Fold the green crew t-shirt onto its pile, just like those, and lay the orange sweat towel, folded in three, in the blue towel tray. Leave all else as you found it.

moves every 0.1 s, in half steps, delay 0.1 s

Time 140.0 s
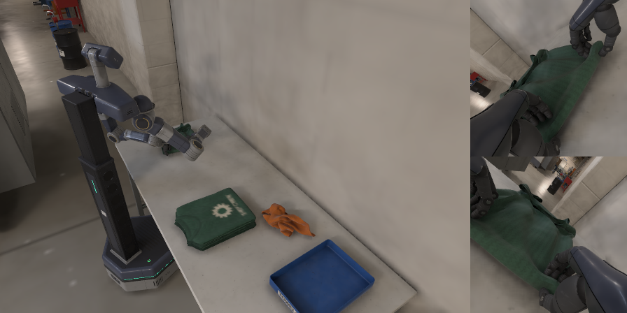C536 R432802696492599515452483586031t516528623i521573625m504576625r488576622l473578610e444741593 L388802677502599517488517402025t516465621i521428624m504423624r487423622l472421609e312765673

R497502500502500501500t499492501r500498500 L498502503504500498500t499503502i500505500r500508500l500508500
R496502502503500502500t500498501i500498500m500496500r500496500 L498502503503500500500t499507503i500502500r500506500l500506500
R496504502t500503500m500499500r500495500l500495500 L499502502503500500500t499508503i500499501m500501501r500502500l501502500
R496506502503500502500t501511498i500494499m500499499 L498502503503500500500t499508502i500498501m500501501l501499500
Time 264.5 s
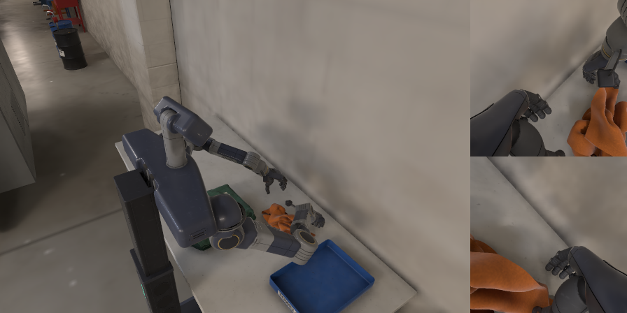C536 R592801510500600500570500572060t515509625i521584626m504585625r487585622l473587610e556722419 L550762538506600502406507468061t515491624i521415625m505415625r488414622l472412609e453707567

R497500498t500505500i500497500r500494500l500494500
R497500495t500502500m500497500r500497500l500498500
R495498493t500501500m500499500r500495500l500496500
R494498495t501510499i500494500m500496500r500496500l500496500
R494498495t500502500i500497500r500497500l500498500e503496500
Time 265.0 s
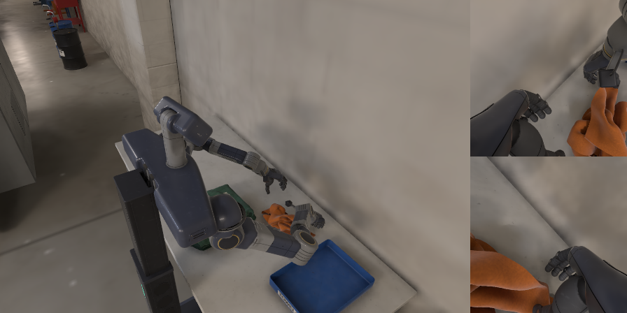C536 R592800510500600500570500572055t515512625i521582626m504582625r487580622l473582610e556722418 L550762538506600502406507468061t515491624i521415625m505415625r488414622l472412609e453707567

R495498493t500504500i500495500m500495500r500496500l500497500e504494498
R495498493t500502500i500496500m500495500l500497500
R495498493t500504500i500495500m500495500r500495500
R495500493t500504500i500495500m500495500r500496500l500497500
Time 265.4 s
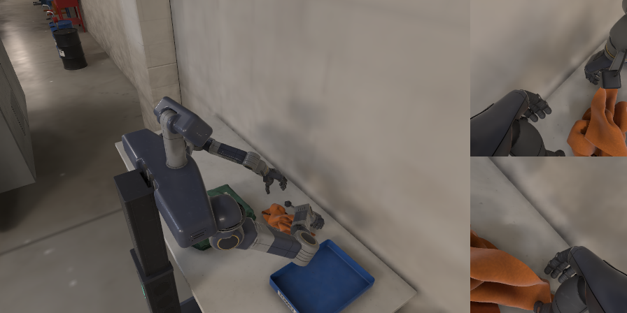C536 R591800509500600500570500572043t515518624i521576626m504576625r487575622l473578610e557721417 L550762538506600502406507468061t515491624i521415625m505415625r488414622l472412609e453707567

R494500495t500504500i500494500m500495500r500494500l500497500
R494498495t500504500i500495500m500495500l500497500
R495498493t500504500i500494500m500495500r500495500l500497500
R495498493t500505500m500495500l500496500
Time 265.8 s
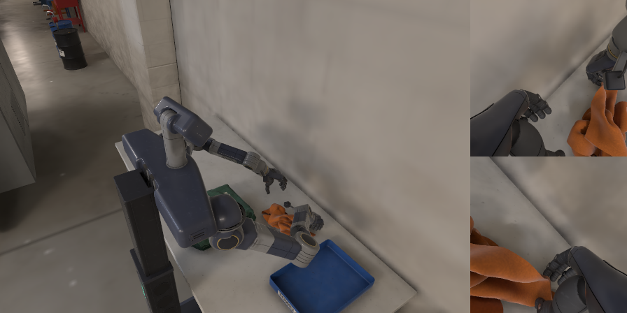C536 R590800508500600500570500572032t515523625i521569626m504570625r487569622l473574610e557722416 L550762538506600502406507468061t515491624i521415625m505415625r488414622l472412609e453707567

R494498495t500505500i500495500m500495500r500495500l500496500
R494500495t500505500m500495500l500496500
R495500493t500505500i500495500m500495500r500494500l500495500
R495498493t499505500m500495500l500495500
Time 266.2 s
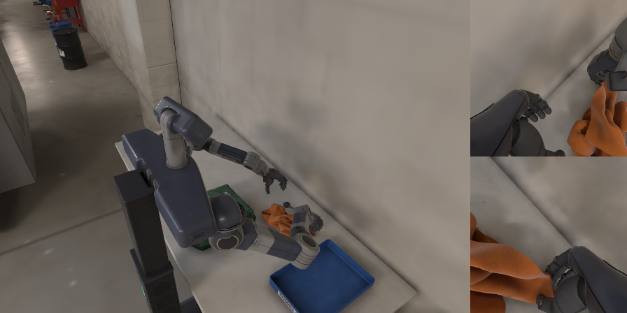C536 R589801507500600500570500572019t516529625i521563626m504563626r487563622l472569610e557722415 L550762538506600502406507468061t515491624i521415625m505415625r488414622l472412609e453707567

R494498495t499505500i500494500m500495500r500495500l500494500
R494500495t500505500m500496500l500494500
Rt500505500i500494500m500495500r500494500l500494500
R497498495t500505500i500494500m500494500r500494500l500494500
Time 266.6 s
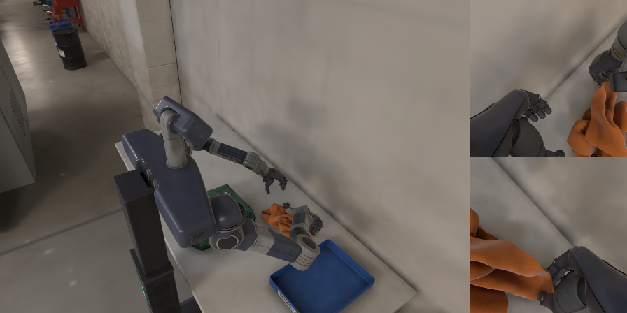C536 R589801506500600500570500572007t515535625i521557626m504557626r487558622l472561610e557723414 L550762538506600502406507468061t515491624i521415625m505415625r488414622l472412609e453707567

R494498495t500505500i500493500m500494500r500494500l500494500
Rt500506500i500493499m500494500r500494499l500494500
Rt500507499i500493498m500494499r500494500l500494500
Rt500509499i500495499m500495499r500495500l500493499
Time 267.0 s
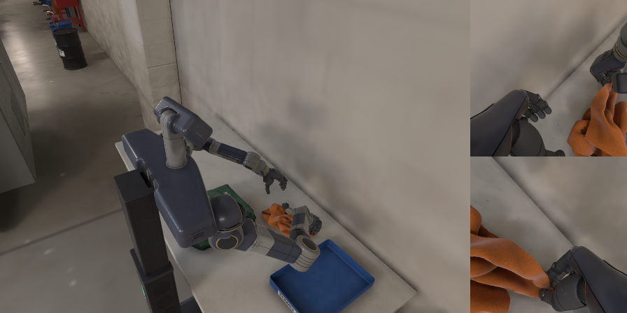C536 R588801506500600500570500572001t515536626i521552626m504553627r487551622l472555610e557723413 L550762538506600502406507468061t515491624i521415625m505415625r488414622l472412609e453707567

Rt502520493i498489496m500494496
Rt503533485i497482492m501490494
Rt505540479i497477489m501487493
hold
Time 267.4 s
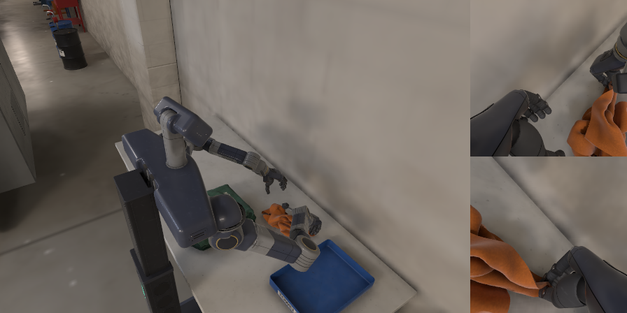C536 R588801506500600500570500572000t516539626i523551626m504552626r487547622l472549609e557723413 L550762538506600502406507468061t515491624i521415625m505415625r488414622l472412609e453707567

hold
hold
hold
R498490496
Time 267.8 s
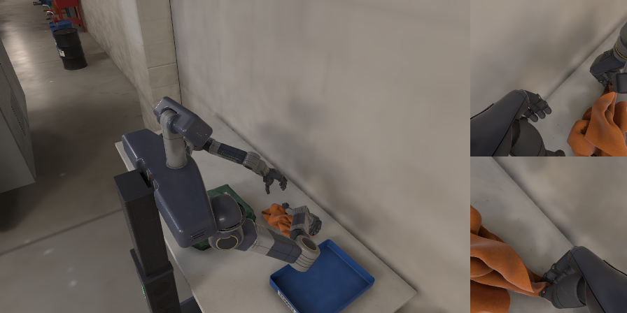C536 R588800506500600500570500572000t516539625i522552626m502549625r487547622l472549609e557723413 L550762538506600502406507468061t515491624i521415625m505415625r488414622l472412609e453707567

R498482496500498500500
R498474496
R497468495500498500500
R496464492500496500500
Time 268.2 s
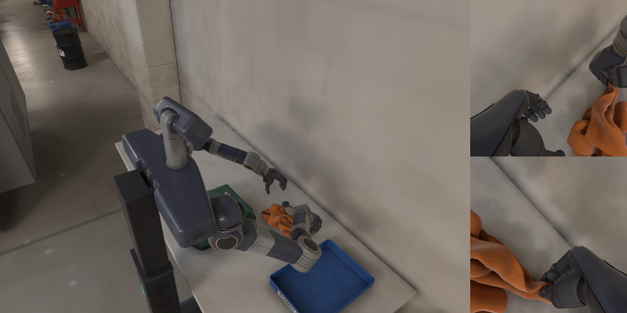C536 R588796505500600500569500573000t516539625i522552626m502549625r487547622l472549609e558721411 L550762538506600502406507468061t515491624i521415625m505415625r488414622l472412609e453707567

R496462492500496500500e511478486
R496462492500496500500e511476489
R496462489500496500500e511478489
R493462489500494500500
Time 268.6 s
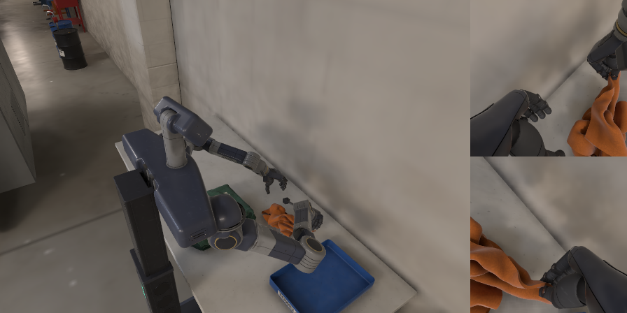C536 R587787503500600500566500575000t516539625i522552626m502549625r487547622l472549609e560716407 L550763538506600502406507468061t515491624i521415625m505415625r488414622l472412609e453707567

R497460488500494500500
R497462488500494500500 L498498499
R498464486500494500500
R495466486500494500500
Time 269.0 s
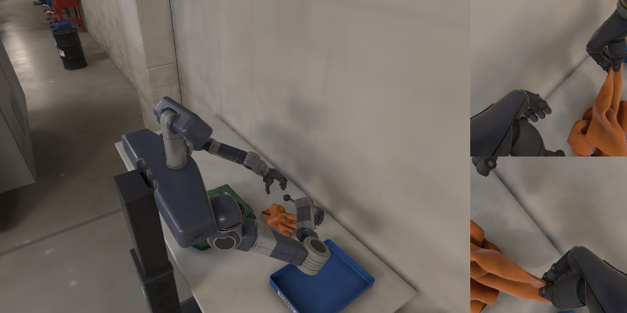C536 R587778501500600500562500578000t516539625i522552626m502549625r487547622l472549609e562713403 L550762538506600502406507468061t515491624i521415625m505415625r488414622l472412609e453707567

R495468486500496500500
R496476489500496500500
R497482490500496500500
R498488496
